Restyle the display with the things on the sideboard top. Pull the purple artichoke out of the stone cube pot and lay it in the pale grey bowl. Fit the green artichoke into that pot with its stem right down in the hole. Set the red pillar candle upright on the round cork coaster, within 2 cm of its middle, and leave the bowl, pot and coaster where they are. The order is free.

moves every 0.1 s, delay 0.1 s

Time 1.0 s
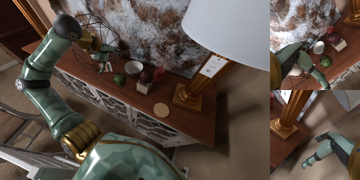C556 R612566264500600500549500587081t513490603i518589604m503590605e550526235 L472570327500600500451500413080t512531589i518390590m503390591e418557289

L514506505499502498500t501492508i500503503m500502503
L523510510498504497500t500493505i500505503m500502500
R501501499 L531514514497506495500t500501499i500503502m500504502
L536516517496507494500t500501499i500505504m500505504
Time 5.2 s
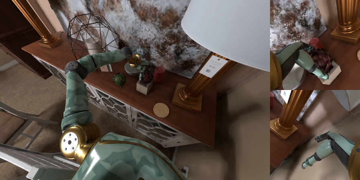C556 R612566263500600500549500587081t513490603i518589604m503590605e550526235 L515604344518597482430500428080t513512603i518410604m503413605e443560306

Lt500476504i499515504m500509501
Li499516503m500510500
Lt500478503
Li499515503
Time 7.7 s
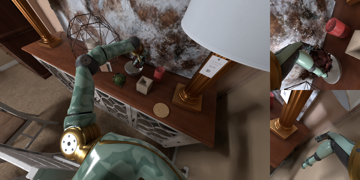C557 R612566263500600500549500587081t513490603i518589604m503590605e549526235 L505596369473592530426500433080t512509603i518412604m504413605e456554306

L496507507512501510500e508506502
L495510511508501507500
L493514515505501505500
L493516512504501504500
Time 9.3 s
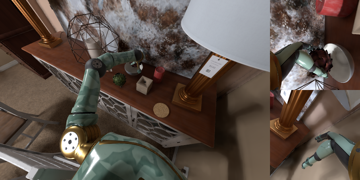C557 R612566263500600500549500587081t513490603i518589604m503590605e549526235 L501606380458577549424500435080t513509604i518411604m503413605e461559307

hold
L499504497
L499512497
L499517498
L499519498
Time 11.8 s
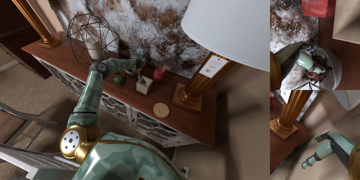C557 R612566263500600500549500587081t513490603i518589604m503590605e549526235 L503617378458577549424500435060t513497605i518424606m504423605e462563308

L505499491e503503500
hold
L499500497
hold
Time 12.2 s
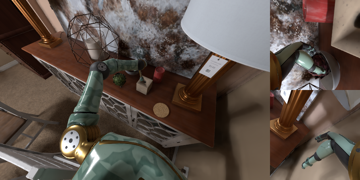C556 R612566263500600500549500587081t513490603i518589604m503590605e549526235 L505617376458577549424500435065t513500605i518422606m504422605e463563309

L499499498t500505500i500495500m500494500
L501491496t500511498i500491499m500488500
L503480493i500491499
L505474491i500493499
L508472490
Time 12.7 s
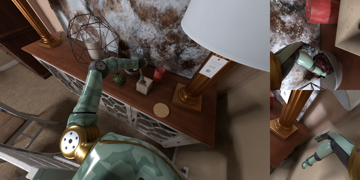C557 R612566263500600500549500587081t513490603i518589604m503590605e549526235 L506613374458577549424500435080t513508604i518414605m504413605e462560308

L513475487
L519480483500501500500
L525486480501506501500
L530490477503512501500e511497497
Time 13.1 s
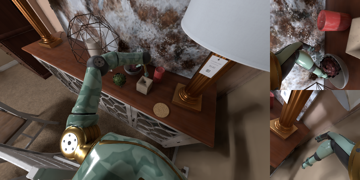C556 R612566263500600500549500587081t513490603i518589604m503590605e549526235 L512602370459577549424500435080t513510603i518413605m504411605e465554306

L536495473503515501500e513500498
L540499471502515501500e520500496
L539501472502515502500e522502496
L536502474503515502500e519504496
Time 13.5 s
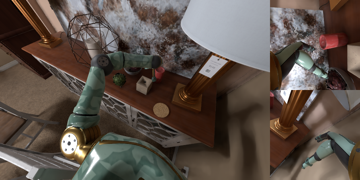C556 R612566263500600500549500587081t513490603i518589604m503590605e549526235 L528599359468574559412501452080t513511603i518413605m504411605e471552304

L530504479502513501500
L523505486501509500500
L515508494501506500500
L508511501501504500500
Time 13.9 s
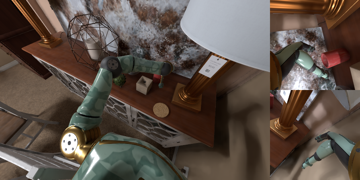C556 R612566263500600500549500587081t513490603i518589604m503590605e549526235 L543600351478571567405500469080t513511603i518412605m504411605e478553302

L502508502
L499503500
hold
hold
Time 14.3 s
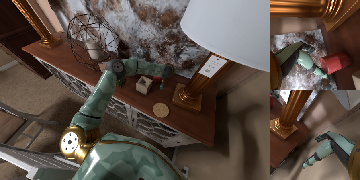C556 R612566263500600500549500587081t513490603i518589604m503590605e549526235 L546604351480570568404500473080t513511603i518412605m504411605e480555302

hold
hold
L497500500
hold
L497500500
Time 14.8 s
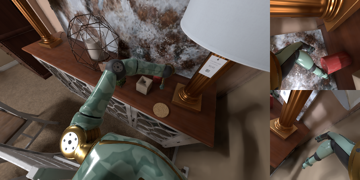C556 R612566263500600500549500587081t513490603i518589604m503590605e549526235 L546604351480570568404500473080t513511603i518412605m504411605e480555302

hold
hold
hold
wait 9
L496506504
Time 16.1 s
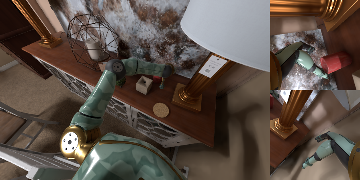C556 R612566263500600500549500587081t513490603i518589604m503590605e549526235 L546604352480570568404500473080t513511603i518412605m504411605e480556302

L494512510
L493515513
L493516515
L493516515
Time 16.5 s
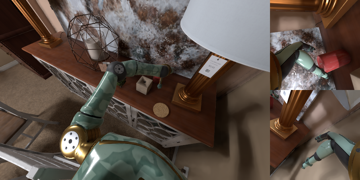C556 R612566263500600500549500587081t513490603i518589604m503590605e549526235 L544609357480571568404500473080t513511603i518412605m504411605e480559303

L493516514
L494513511
L495510508
L496506503
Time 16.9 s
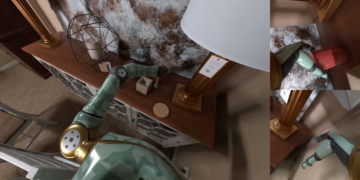C557 R612566263500600500549500587081t513490603i518589604m503590605e549526235 L542615363480571568404500473080t513511603i518412605m504411605e481564304

hold
L498500498
hold
hold
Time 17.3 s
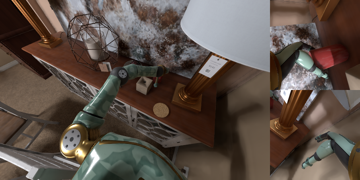C556 R612566263500600500549500587081t513490603i518589604m503590605e549526235 L542616364480570568404500473080t513511603i518412605m504411605e481566304

hold
hold
L497500497
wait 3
Lt500495501i500503501m500502500
L498500497t500484502i500511501m500511500
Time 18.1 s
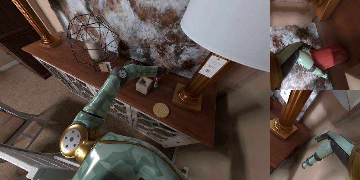C556 R612566263500600500549500587081t513490603i518589604m503590605e549526235 L542616364480570568404500473080t513511603i518412605m504411605e481566304

Lt500484501i500512500m500512500
Lt500487500i500510499m500512500
Lt500502500i500504500m500512500
Lt500496500i500502500m500501500
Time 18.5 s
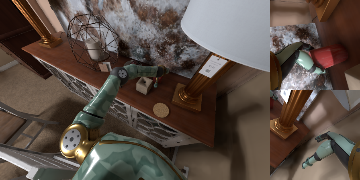C557 R612566263500600500549500587081t513490603i518589604m503590605e549526235 L542616364480570568404500473063t513498604i518422605m504422605e481566304

Lt500483500i500510501m500503500
Lt501469497i499515500m500504499
Lt502465495i499519499m500508499
Lt502468496i499520499m500509499
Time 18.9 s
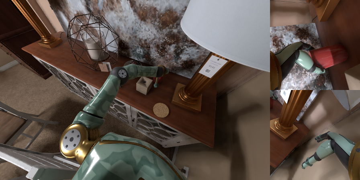C557 R612566263500600500549500587081t513490603i518589604m503590605e549526235 L542616364480570568404500473061t513496605i518423605m504423605e481566304

Lt502468495i499523498m500512499
hold
Lm500511499
hold
L498494497
L498487495
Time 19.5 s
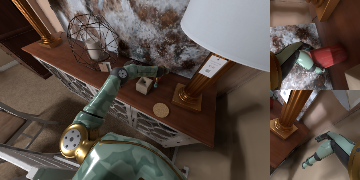C557 R612566263500600500549500587081t513490603i518589604m503590605e549526235 L542616364480570568404500473059t513496605i517424605m503424605e481566304

L501484485e497493499
L504484472
L507488461
L509493453
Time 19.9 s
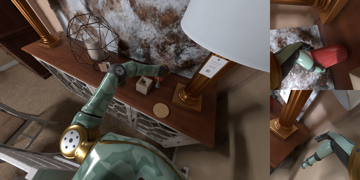C557 R612566263500600500549500587081t513490603i518589604m503590605e549525234 L543611357481571568404500473059t514496605i517424605m503424605e479561303

L507497450
L504499449t500468495
L499500449e506494494
L494500449
